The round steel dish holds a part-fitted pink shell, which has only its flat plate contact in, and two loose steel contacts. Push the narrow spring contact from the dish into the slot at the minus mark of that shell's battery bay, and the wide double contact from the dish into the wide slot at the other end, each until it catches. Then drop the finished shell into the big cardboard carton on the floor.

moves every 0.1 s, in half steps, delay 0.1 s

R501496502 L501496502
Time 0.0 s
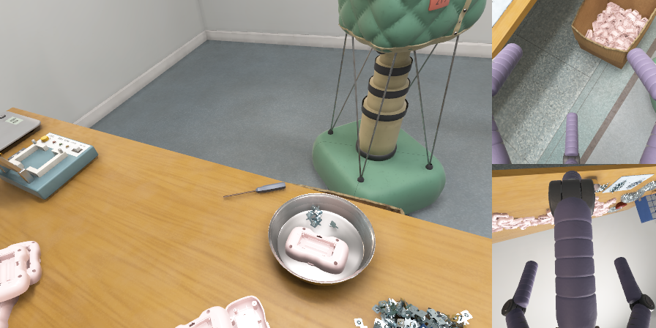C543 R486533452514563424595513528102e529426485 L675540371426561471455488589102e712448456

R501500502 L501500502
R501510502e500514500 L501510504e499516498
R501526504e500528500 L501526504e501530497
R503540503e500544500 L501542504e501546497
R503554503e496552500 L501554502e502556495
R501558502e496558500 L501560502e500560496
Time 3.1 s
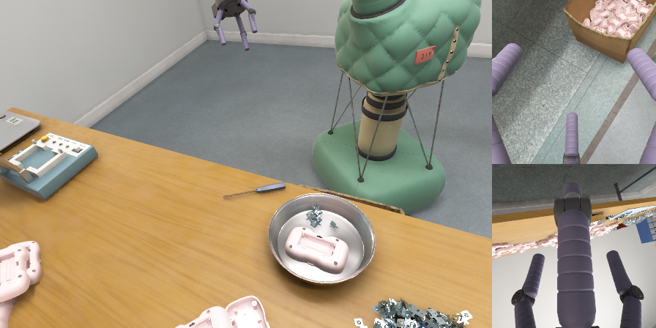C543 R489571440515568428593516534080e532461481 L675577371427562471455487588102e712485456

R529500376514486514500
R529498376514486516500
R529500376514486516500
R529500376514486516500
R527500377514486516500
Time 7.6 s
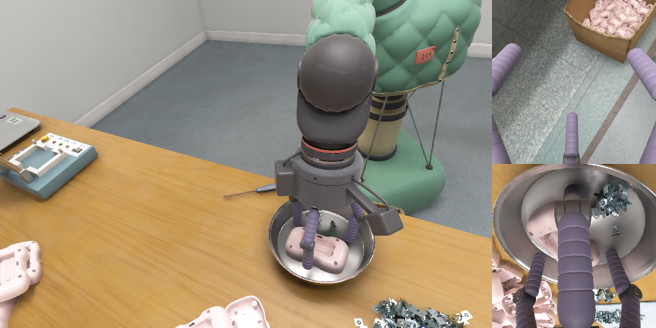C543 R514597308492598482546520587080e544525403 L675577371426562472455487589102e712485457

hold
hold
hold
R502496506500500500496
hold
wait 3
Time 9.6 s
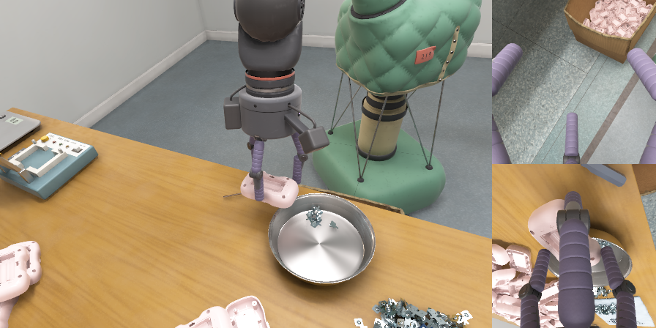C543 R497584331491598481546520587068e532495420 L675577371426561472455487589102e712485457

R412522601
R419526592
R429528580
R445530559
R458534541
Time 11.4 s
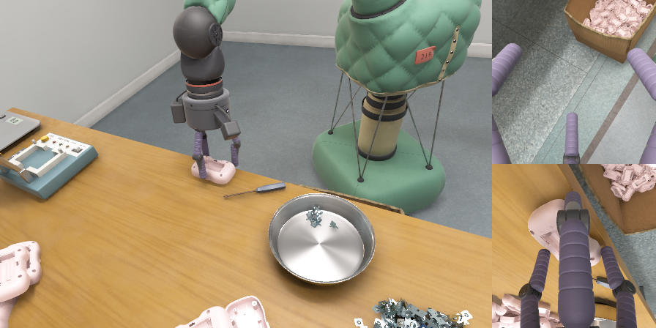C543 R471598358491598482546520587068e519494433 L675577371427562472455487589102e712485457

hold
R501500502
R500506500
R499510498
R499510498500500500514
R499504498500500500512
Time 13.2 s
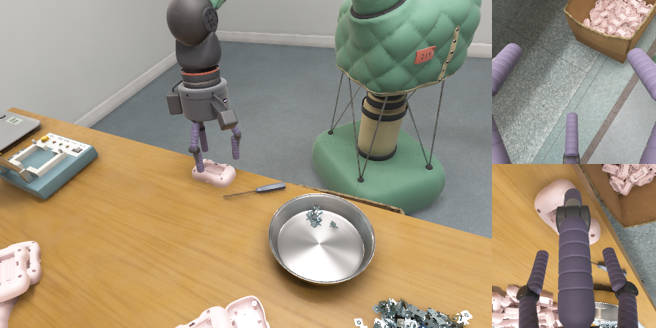C543 R473591356495598481548519586066e519493433 L675577371426562472455487589102e712485457

R563478445497522458473
R567480445497522456500
R565480446497522456500
R565480446497522456500
R564480444497522456500
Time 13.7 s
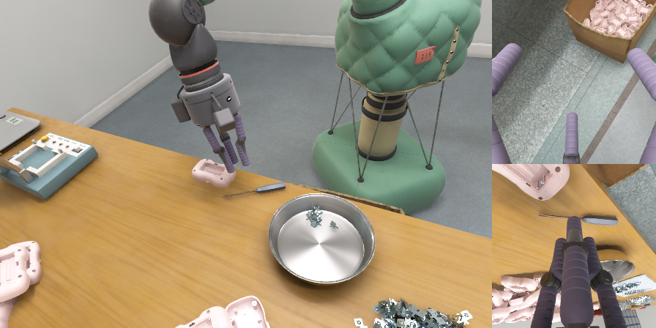C543 R485587344521595479564503577020e519501427 L675577371427562472455487589102e712485457

R564480444495522457500
R564478444495522457500
R564478444495522457500
R566484443497520458500
R567494445496518461500
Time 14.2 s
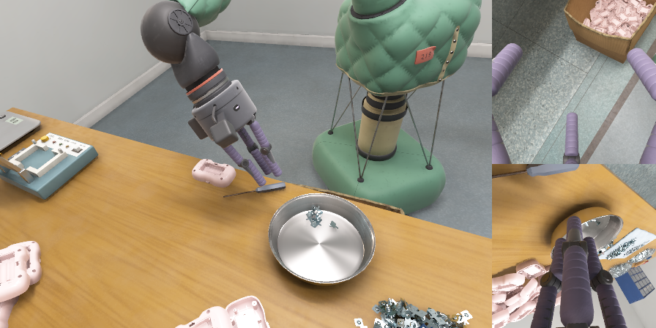C543 R499583332545584471574483565020e520513421 L675577371427562471455487589102e712485457

R565514452496516467500
R562532460497514475500
R556542468497510482500
R548540474498506488500
R532526484499504492500
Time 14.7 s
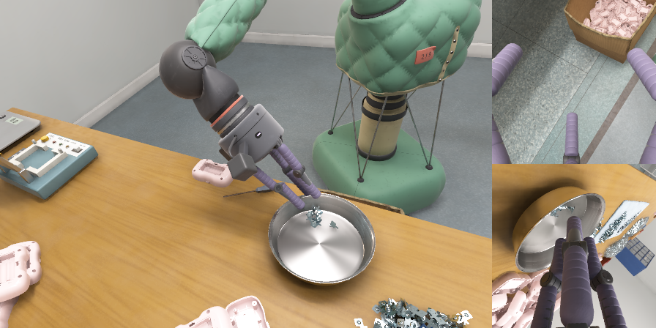C543 R512587321559572464575467557020e522525416 L675577371427562472455487589102e712485457

hold
R504500500
hold
hold
hold
hold
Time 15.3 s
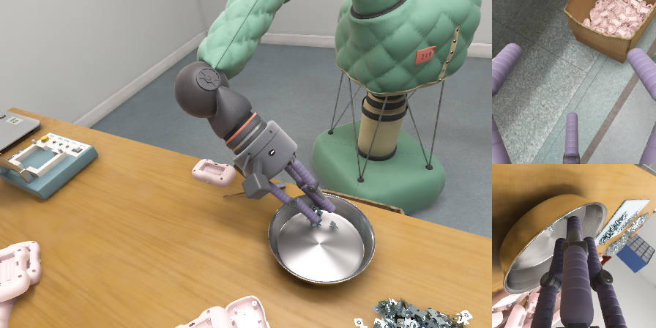C543 R516591318561569462575464556020e523529414 L675577371427562472455487589102e712485457

R502496506
hold
hold
hold
R511504500
R519512495
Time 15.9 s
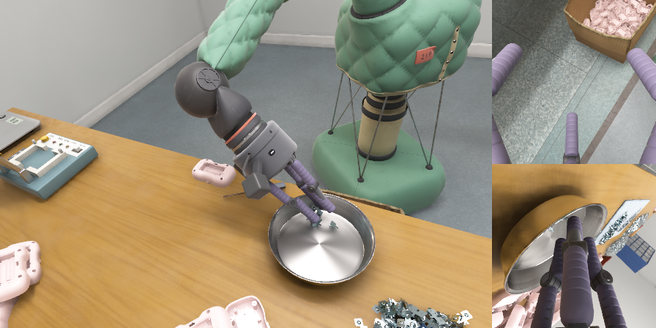C543 R516591319561569462575464556020e523528414 L675577371427562472455487589102e712485457

R523516493
R519514495
R514508497
R512506498
R510502498
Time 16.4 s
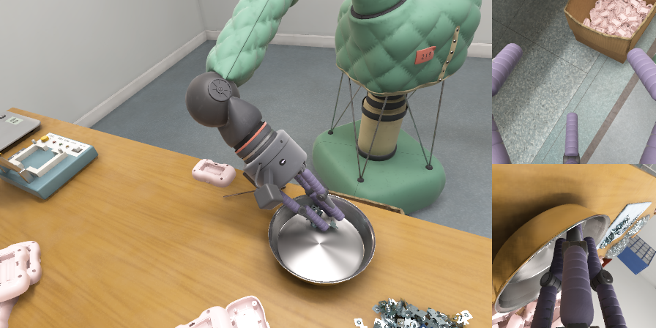C543 R519595317561569462575464556020e525529413 L675577371427562472455487589102e712485457

hold
hold
hold
R501494502498498501500
R501496502498498501491
hold
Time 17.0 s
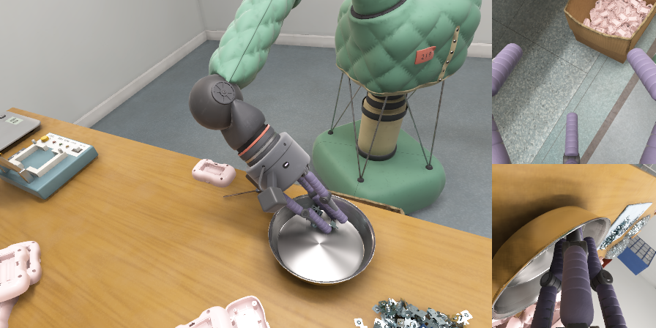C543 R520595316561569462575464556020e525530413 L675577371427562472455487589102e712485457

R501496504
hold
hold
hold
R498484507
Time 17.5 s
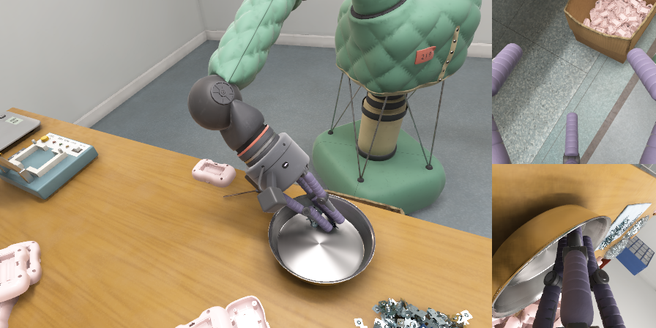C543 R520595316562569462574465557012e525531413 L675577371427562472455487589102e712485457

R493474509
R487464511
R487462511
R493472509
R498484507
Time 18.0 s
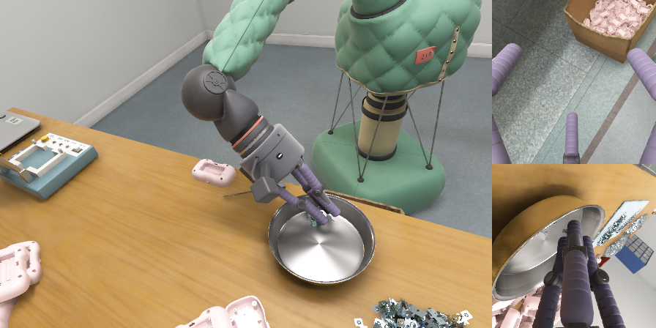C543 R518591317561569462574465557012e524528414 L675577371426562472455487589102e712485457

hold
hold
R487476518505502507500
R473460531509504514500
R454448547514506525500
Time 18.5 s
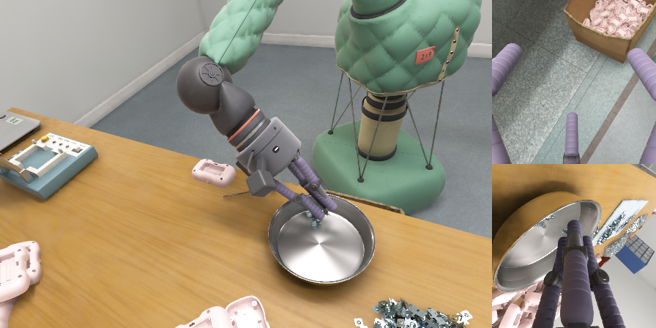C543 R516589319560571463575465556012e524526414 L675578371427562472455487589102e712485457

R444456555518506532500
R440472557522508537500
R439486555524510540500
R441496554524510540500
R441496554524510540500
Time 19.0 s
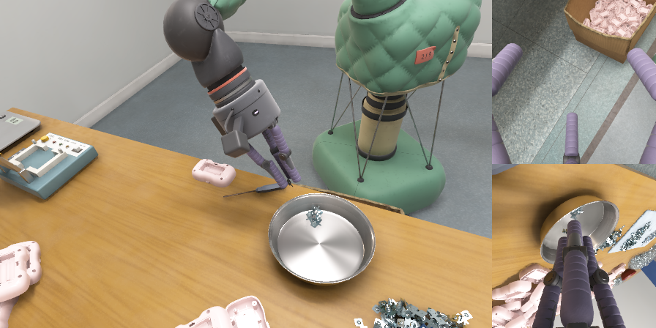C543 R504582329539588471585477547012e523508420 L675577371426562472455487589102e712485457

R443498553524508540500
R443496553524508540500
R441496554524510540500
R441496554524510540500
R442504551520510537500
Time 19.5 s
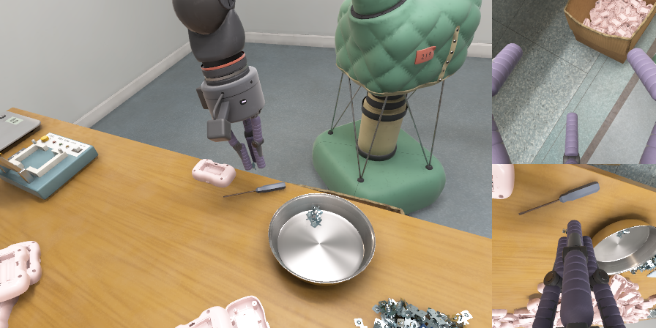C543 R491582341510598486592496538012e525498423 L675577371426562472455487589102e712485457

R447514547518508532500
R454528543515506524500
R459536539511504519500
R466542534510502515500
R471538530507502512500
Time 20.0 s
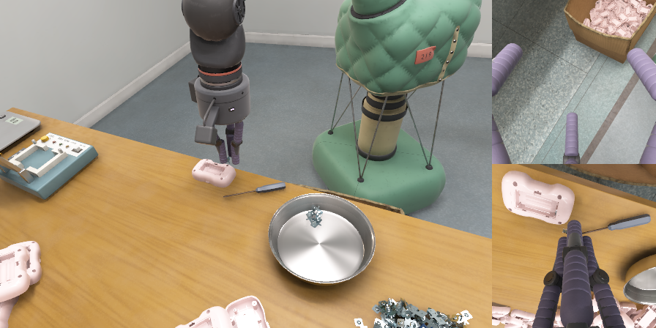C543 R481588350490599497593510534012e525496425 L675577371427562472455487589102e712485457

R480524520
hold
hold
hold
hold
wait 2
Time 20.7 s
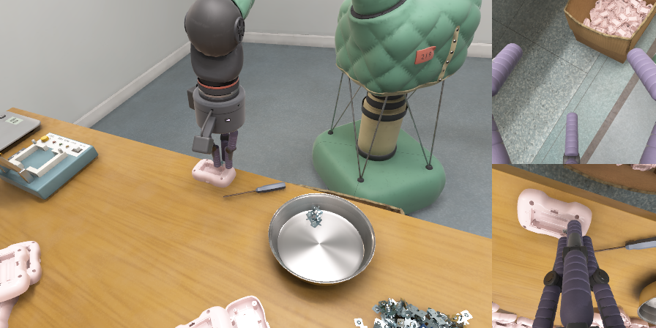C543 R477592353486599500593513534012e524498425 L675577371427562472455487589102e712485457

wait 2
R502500499501504497500
R501502497502508495500
R501506497504510494500
R500506500504510494500
R501504502
R501504502
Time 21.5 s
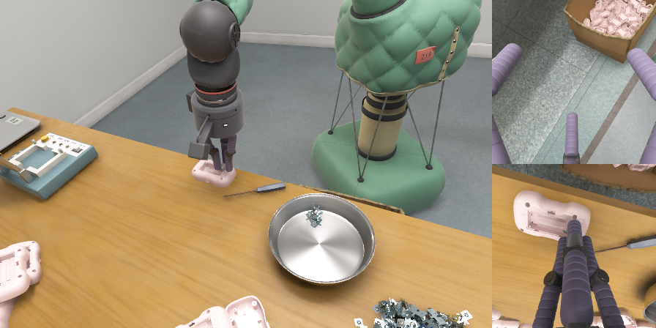C543 R477594352489599503595510529012e523502423 L675577371427562472455487589102e712485457

R501502504
hold
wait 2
R503496501
R503498501
R504498500
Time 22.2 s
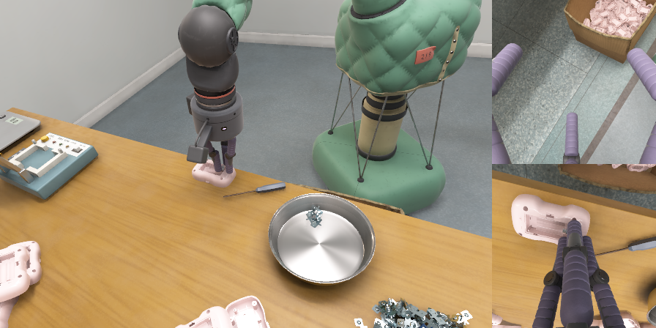C543 R477595352490599503596509528012e523503422 L675577371427562472455487589102e712485457

R505498502
hold
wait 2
R501496502
R501498502
R501500502
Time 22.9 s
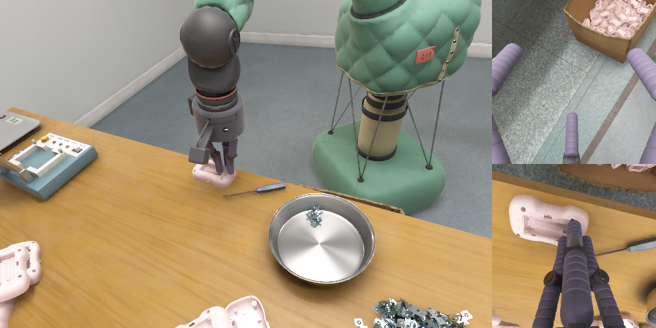C543 R478595352490599503596509528012e523503422 L675577371427562472455487589102e712485457

R501502502
R501502504
hold
hold
R501496502
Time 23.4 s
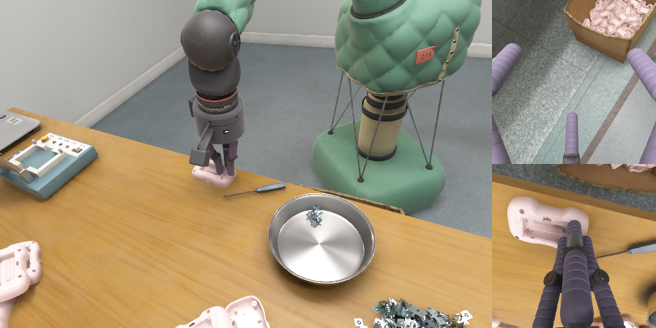C543 R478596352490599503596509528012e523504422 L675577371427562472455487589102e712485457

hold
hold
hold
R501496502500500500506
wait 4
R503496503
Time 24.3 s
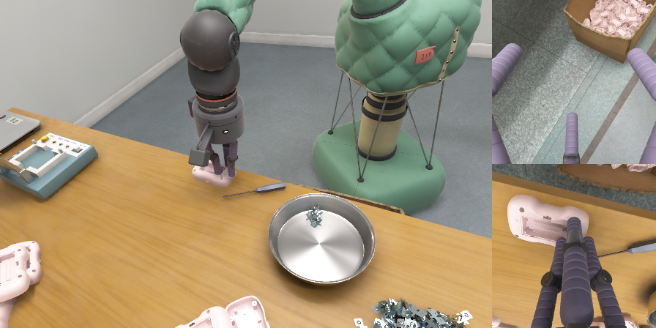C543 R477596352490599503596509528018e523504422 L675577371427562472455487589102e712485457

hold
hold
R501492502500500500510
R499484503500498500500
R494478507503492501500
R485478512506484504500
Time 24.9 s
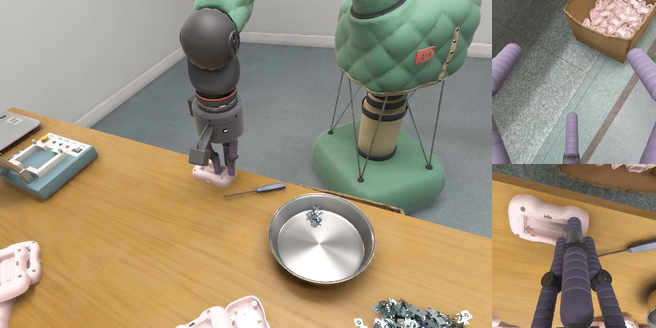C543 R477595352490599503595509529018e523504422 L675577371427562472455487589102e712485457

R476484515509474507500
R468488518512468508500
R468490518514466508500
R474492516511472507500
R483496511507482506500
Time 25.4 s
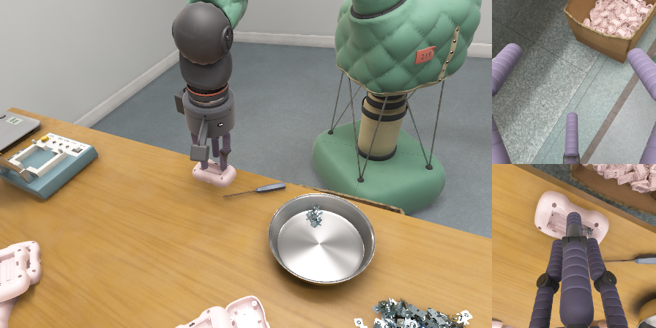C543 R472593355484598508587510548028e523504422 L675577371427562472455487589102e712485457

R490498508503490503500
hold
R499496503
hold
hold
R503496503
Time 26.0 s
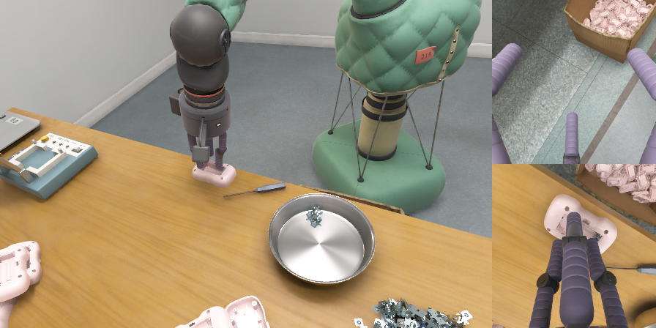C543 R470593356482598510584510554028e522505422 L675577371427562472455487589102e712485457

R508500504
R510502505
R508502505
R506502504
hold
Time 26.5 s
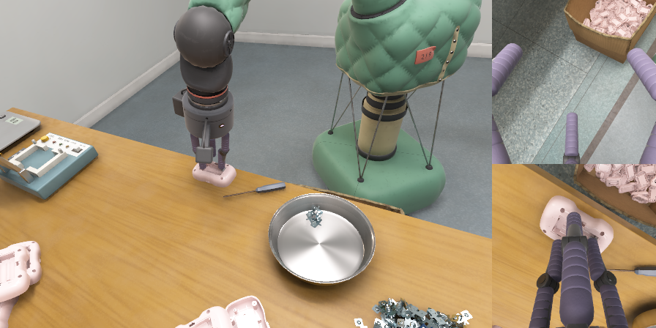C543 R471594356482598510584510554028e523504422 L675577371426562472455487589102e712485457

R503502503
hold
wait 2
R499496503
R494496502
R492496501
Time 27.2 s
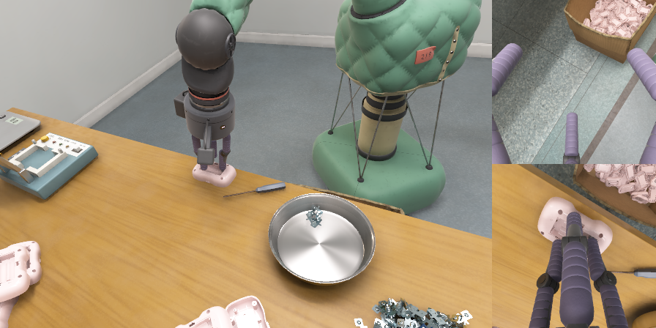C543 R471595356482598510584510553028e523504422 L675577371427562472455487589102e712485457

R493498503
R496500501
R499500503
R501502502
R501502502
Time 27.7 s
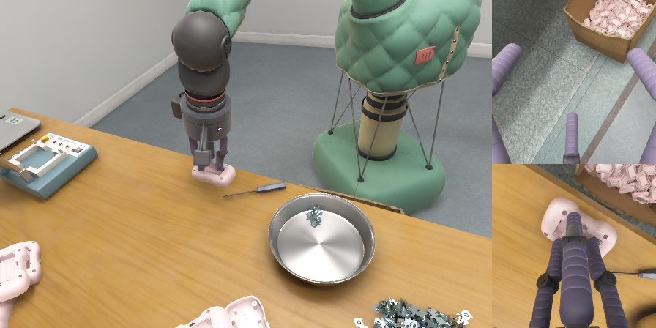C543 R470595356482598510584510553028e522506422 L675577371427562472455487589102e712485457

R501502502
R501500502
hold
hold
hold
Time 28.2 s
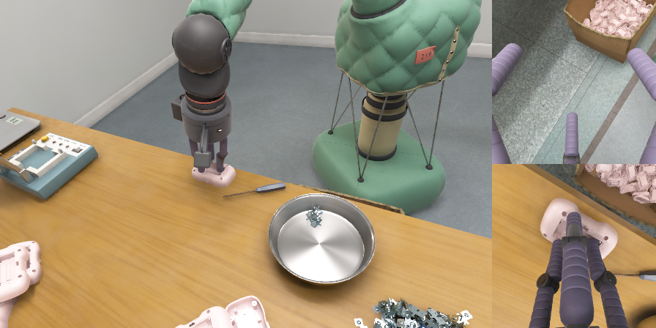C543 R470596356482598510584510553028e522506422 L675577371426562472455487589102e712485457

hold
hold
hold
hold
R501498504
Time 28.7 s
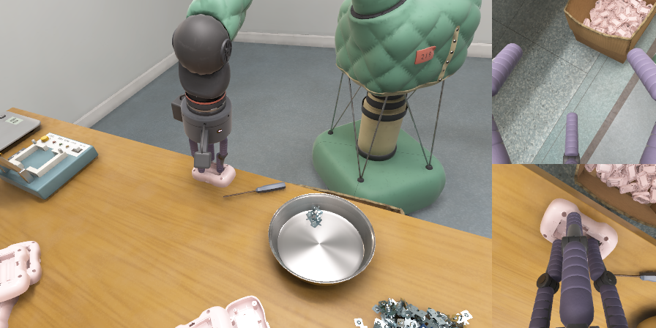C543 R470596356482598510584510553028e522506422 L675577371427562472455487589102e712485457

hold
R501500504
hold
hold
R503498501
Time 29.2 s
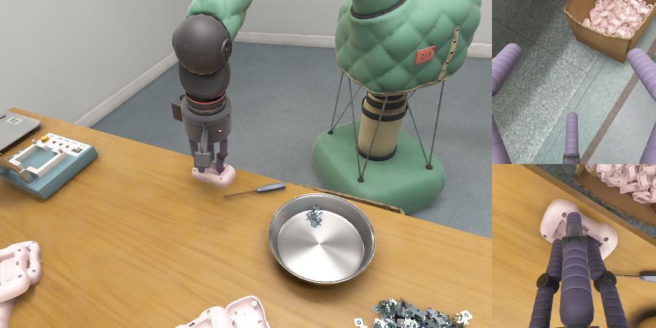C543 R470596356482598509584510553028e522506422 L675577371426562472455487589102e712485457

hold
R504498500
hold
hold
hold
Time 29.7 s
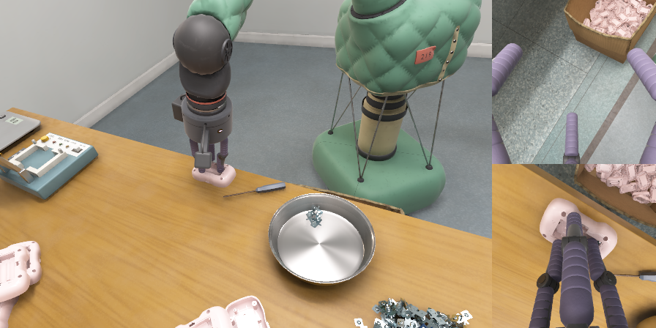C543 R470596356482598510584510553028e522506422 L675577371427562472455487589102e712485457

hold
hold
R506480500
R510460498500498500485
R516452492500488500500
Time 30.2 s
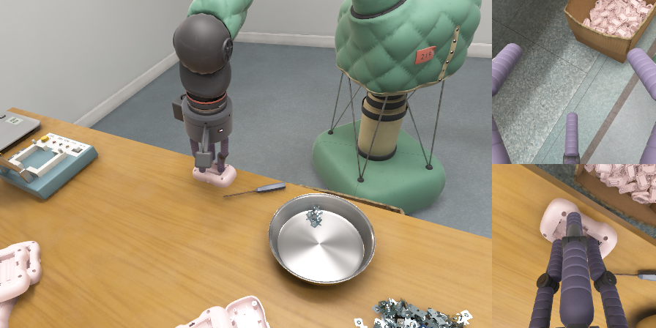C543 R471595356482598510584510554028e522506422 L675577371427562472455487589102e712485457

R519456489500476500500
R524474485502464499500
R525484482504458500500
R525488480504454500500
R523488481504454500500
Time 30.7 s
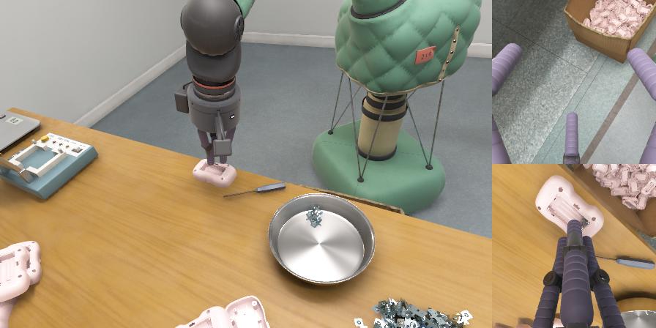C543 R475589352480598507571509570013e525501422 L675577371427562472455487589102e712485457

R525488480504454499500
R525490482504454499500
R525490480502454499500
R525490482502454499500
R527490481502454499500
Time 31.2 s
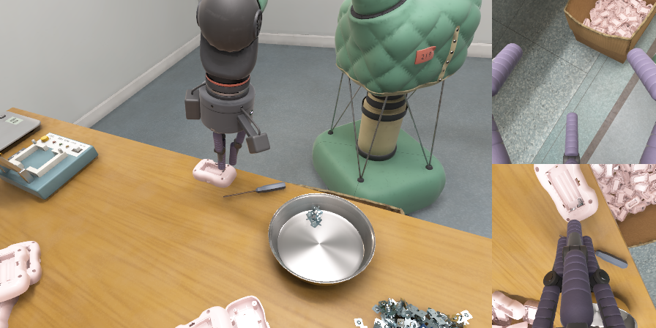C543 R480588348479598503542506590013e527499421 L675577371427562472455487589102e712485457

R527490481504452499500
R525490480504452499500
R525488480504454499500
R525488480504454499500
R527488481502454499500
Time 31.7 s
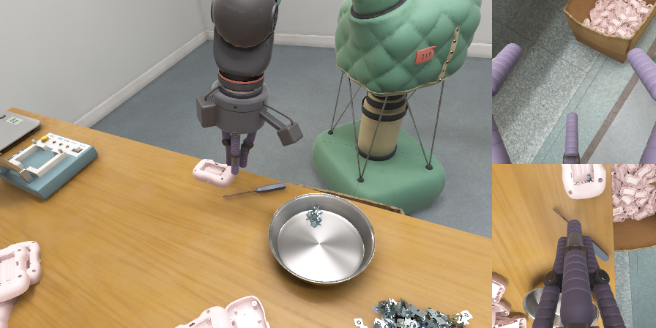C543 R485586343480598498509503600013e529498421 L675577371427562472455487589102e712485457

R525490482502454499500
R525490482502454499500
R525490482504454499500
R526490479504454499500
R526490479504454499500
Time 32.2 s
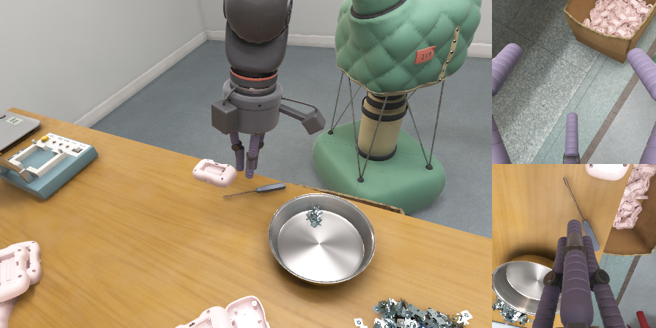C543 R490585338482598494474501597013e531496420 L675577371427562472455487589102e712485457

R527488481504454499500
R525488482503454501500
R525488482502454499500
R525490482504452499500
R527490481504452499500
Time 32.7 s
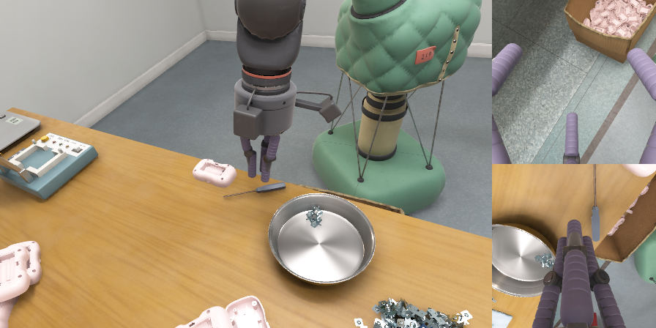C543 R496583334485598491443499582013e533497418 L675577371427562472455487589102e712485457

R529492481504454499500
R530494478502454499500
R531498474502454499500
R536506470504454499500
R542512465504454499500
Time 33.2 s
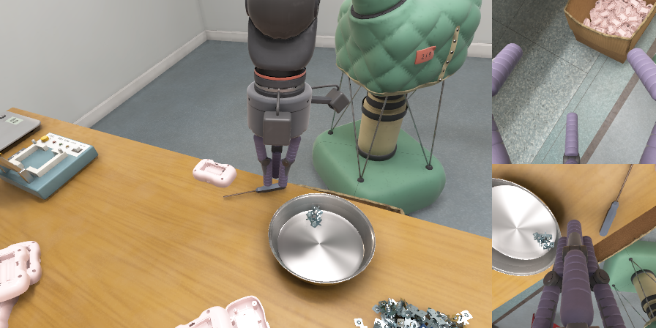C543 R502583328489599489418498557013e535499416 L675577371427562472455487589102e712485457

R545514462504454500500
R545516462503454501500
R544516462502456499500
R539518468502462499500
R531522475502470499500
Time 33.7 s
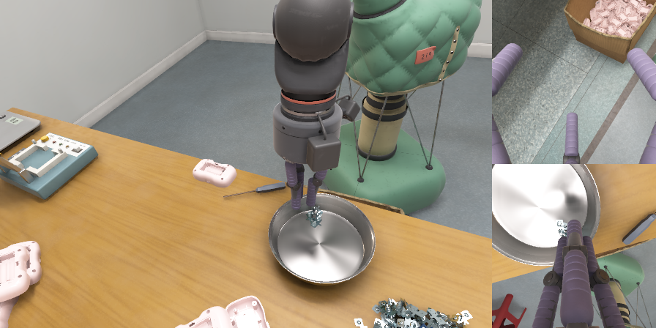C543 R511587320494599489404497526013e539508410 L675577371427562471455487589102e712485457

R518526485500480500500
R509530495
R504524500
hold
hold
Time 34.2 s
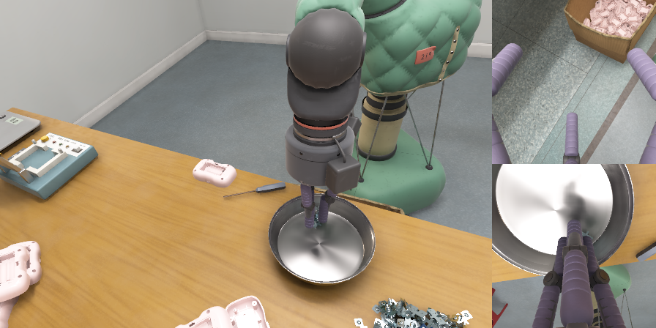C543 R514593317495599489401497515013e541515406 L675577371427562472455487589102e712485457

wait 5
R500496504
hold
hold
R501500504
R501504502
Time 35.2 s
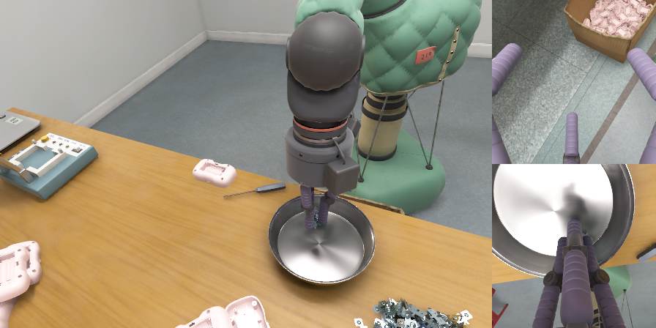C543 R514594317495599489401497515013e541515406 L675577371427562472455487589102e712485457

R501508502503500501500
R498508501
R501506502
R501504502
hold
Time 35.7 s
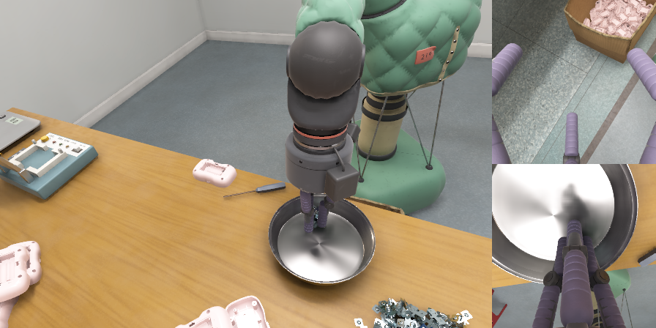C543 R513596316495599490401496515013e542519405 L675577371427562472455487589102e712485457

hold
hold
R501494504498500501495
hold
hold
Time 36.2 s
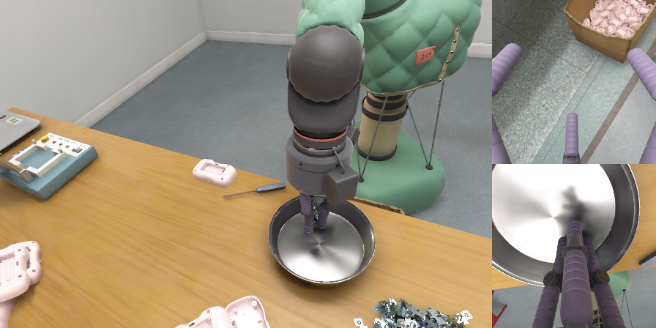C543 R513596316495599490401496515013e542519405 L675577371427562472455487589102e712485457

hold
hold
hold
hold
hold
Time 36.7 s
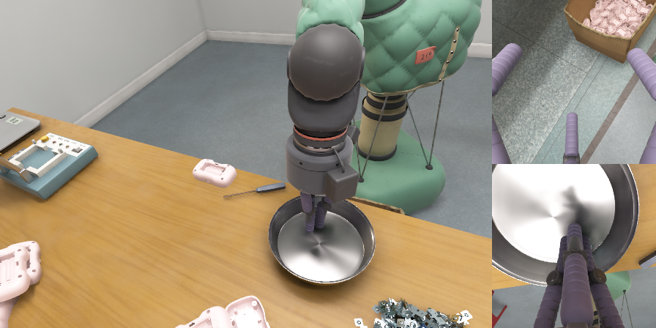C543 R513596316494599489401496515006e542518406 L675577371427562472455487589102e712485457

R501496502
R500494500500500500505
hold
hold
hold
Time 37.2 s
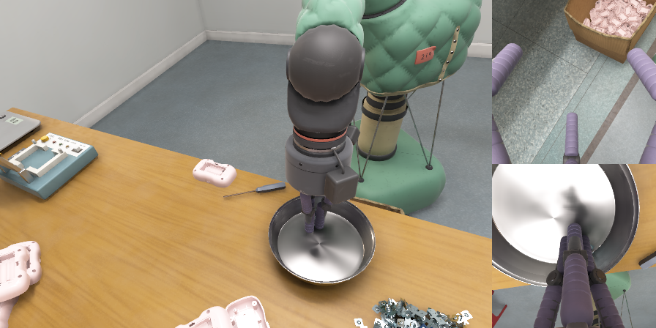C543 R513596316495599490401496515006e542519405 L675577371427562472455487589102e712485457

hold
hold
R501494504500498500500
R501494504500492500500
R501494504499486498500
R504496505497476499500
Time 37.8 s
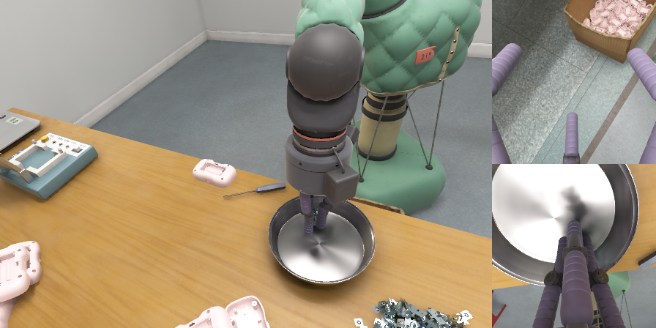C543 R513596316495599489401496513011e542520405 L675577371427562472455487589102e712485457

R505496507497468499500
R505496509497464499500
R505494507497464499500
R507496506497470499500
R504494505498478501500
